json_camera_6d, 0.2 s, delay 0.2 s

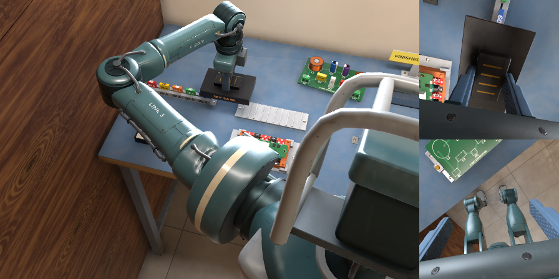R 432 82 835, 4 57 82, 76 52 -39, 110. L 50 -159 1164, 3 56 83, 28 -80 53, 39. Base. Camera 1827, -4 -57 -82
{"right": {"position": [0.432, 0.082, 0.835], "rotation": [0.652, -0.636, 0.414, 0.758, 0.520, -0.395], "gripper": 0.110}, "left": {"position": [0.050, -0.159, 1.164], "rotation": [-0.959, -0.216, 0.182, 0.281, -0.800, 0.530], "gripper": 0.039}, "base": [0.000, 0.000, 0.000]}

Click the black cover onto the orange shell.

{"right": {"position": [0.432, 0.082, 0.835], "rotation": [0.652, -0.636, 0.413, 0.758, 0.520, -0.394], "gripper": 0.110}, "left": {"position": [0.127, -0.090, 1.116], "rotation": [-0.959, -0.213, 0.188, 0.282, -0.797, 0.534], "gripper": 0.027}, "base": [0.000, 0.000, 0.000]}
